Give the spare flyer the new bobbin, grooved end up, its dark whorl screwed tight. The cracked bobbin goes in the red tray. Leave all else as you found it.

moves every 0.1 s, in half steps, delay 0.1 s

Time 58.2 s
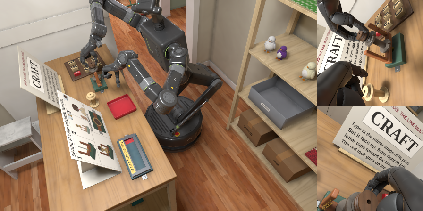C549 R381713528500600501412500452036t515521624i524573626m506571625r490540560l479540554e392657620 L414718491472593476582510444072t515512623i515394624m506456574r490460566l479461560e493705433

R499498502498396499500t500508498i500496499m500497499l500501498
R501498503498402499500
R500498500498402499500t500510498i499494499m500495499r500501499l500501499e467584513
R500498500501400498500t500516497i499491498m500492498e460602487 Le500500500
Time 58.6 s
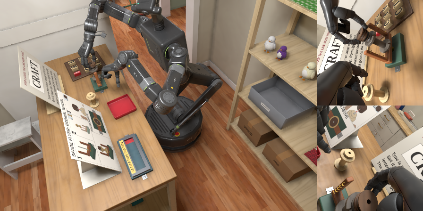C549 R381713527499600500467500406037t515521624i524574625m506572625r490541557l479541552e386672629 L414718491472593476582510444072t515512623i515394624m506456574r490460566l479461560e493705433

R500498500501396498500t501524494i498486497m500488496r499501499
R502498501501390498500t501526493m499487496r499501499
R502498501501386498500t501524494m499488496
R502496501501384498500t501522494
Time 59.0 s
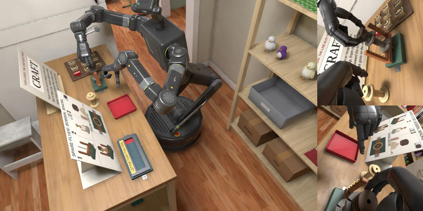C549 R380713527499600500540500408035t515522624i524573625m506572625r490542556l478542551e380686620 L414718491472593476582510444072t515512623i515394624m506456574r490460566l479461560e493705433

R502494501501400498500t501521494i499487497m500489496
R504496501501442498500t501519495i499488497
Rt501518496m500490497
R503496503i498489498m500491497
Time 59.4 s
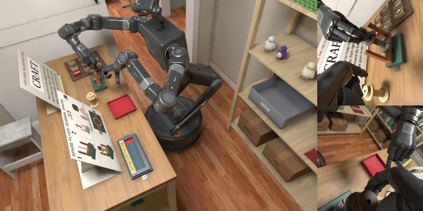C549 R380712527500600499582500443035t514521624i524573625m506571625r490543556l478542551e379689608 L414718491472593476582510444072t515512623i515394624m506456574r490460566l479461560e493705433

Rt502520495
Lt500498500i500501500
R502490501 Lt500493502i500507502
R502480501 Lt500491501i500509501
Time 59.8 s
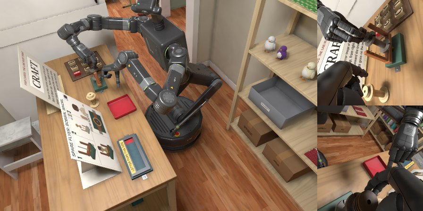C549 R381712527500600500582500443036t514521624i524573625m506571625r490543556l478542551e379688607 L414718491472593476582510444070t515511623i515396624m506456574r490460566l479461560e493705433

R504462501 Lt500492501i500509501
R504446500500502500500e507470492
R514426490497508501500e509458486 Li500501500
R524410481496516500500e513452488 Lt500494501i500508501m500500499r500499499l500500499
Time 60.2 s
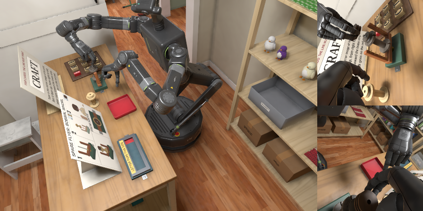C549 R381704527500600500582500442036t514521624i524573625m506571625r490543556l478542551e380683606 L414718491472593476582510444056t515502625i516406625m506456574r490460566l479461560e493705433

R536400477493524502500e514448490 Lt499500500i500501500m500500499r500499500
R545398478492528503500e518446498 Lt500497500i500504500
R551398485492530503500e520444503 Lt500488500i500511500m500500498r500500498l501500498
R553398496490530503500e521444512 Lt500500499i499498500m500500501r500501500l500500501
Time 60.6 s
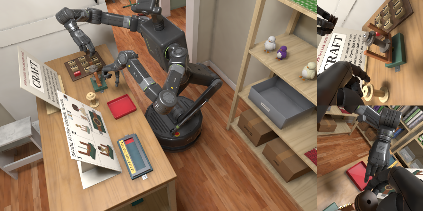C549 R388684522498600495571498429036t514521624i524573625m506571625r490543556l478542551e384671605 L414718491472593476582510444051t515499625i516410626m506456573r490459566l478461559e493705433

R557402509491532501500e523446524 Ll500500501
R559402520491532501500e526446533 Lr500500501
R563408532490530503500e528448538 Lt500503500
R564412541490530503500e531450544
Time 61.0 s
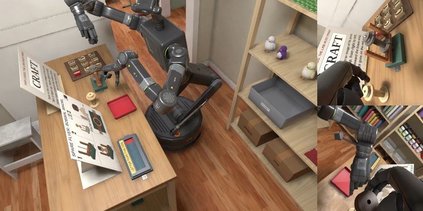C549 R400664523495599490553494416036t514521624i524573625m506571625r490543556l478542551e389660611 L414718491472593476582510444052t515499624i515407626m506456574r490460566l478461560e493705433

R564418552491530501500e534454551
R565422561491530501500t503519496
R561432570490530503500
R560438578490532503500
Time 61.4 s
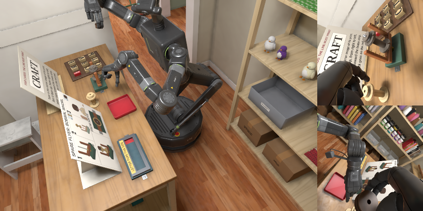C549 R412648534490598485534489407036t515521624i524573625m506571625r490543556l478542551e397651622 L414718491472593476582510444053t515500624i515407626m506456574r490460566l478461560e493705433

R557450588491532501500
R553460597491532501500
R540478603493532502500e520506565
R530494608492532503500e510522564
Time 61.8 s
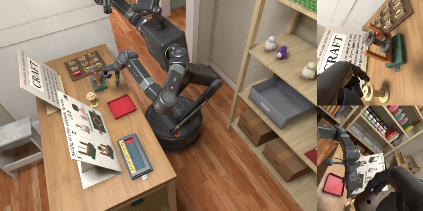C549 R423638552485597481512483402036t515521624i524573625m506571625r490543556l478542551e403649637 L414718491472593476582510444053t515500624i515407626m506456574r490460566l478461560e493705433

R512518605493532502500
R497540599493532502500
R476560585493528502500
R461572569493524502500
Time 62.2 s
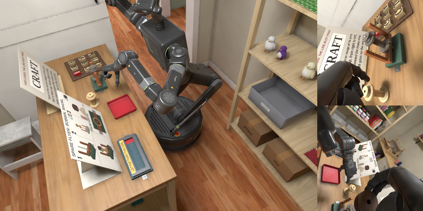C549 R425644573479596479490477403036t515521624i524573625m506571625r490543556l478542551e405660653 L414718491472593476582510444053t515500624i515407626m506456574r490460566l478461560e493705433

R447580549496520500500
R442584536497518501500
R438584522497514501500
R435586514497512501500
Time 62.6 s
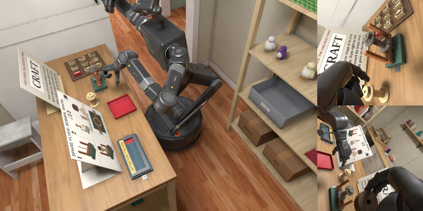C549 R413661582475595479477473407036t515521624i524573625m506571625r490543556l478542551e407678667 L414718491472593476582510444053t515500624i515407626m506456574r490460566l478461560e493705433

R433586507497512501500 L492492510498500499500
R431586502497510501500 L480484525
R430582497497508501500 L462472543496498499500
R428584492497508501500 L448464557494498498500
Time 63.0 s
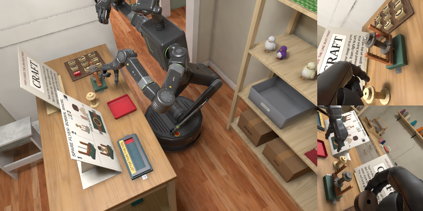C549 R399679584473594479470471409036t515521624i524573625m506571625r490543556l478542551e412692675 L411716495473593475582509444053t515500624i515407626m506456574r490460566l478461560e485703436

R428584488497508501500 L437462570494498498500
R428582486499508502500 L433466575494496498500
R428580481499508504500 L431470575494496498500
R429578478497506503500 L433474575494498498500
